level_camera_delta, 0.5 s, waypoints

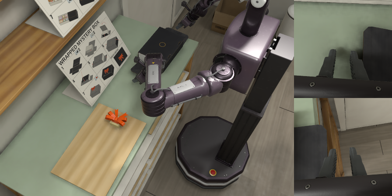R 204 1267 1424, -49 82 29, 52 1 86, 23. L -56 1261 997, -49 82 30, 52 0 86, 25. Base. Camera 2192, 0 82 57, 100 0 0

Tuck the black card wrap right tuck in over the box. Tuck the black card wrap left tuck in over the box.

R493503488501501500500 L511501518500500500498 B500500500
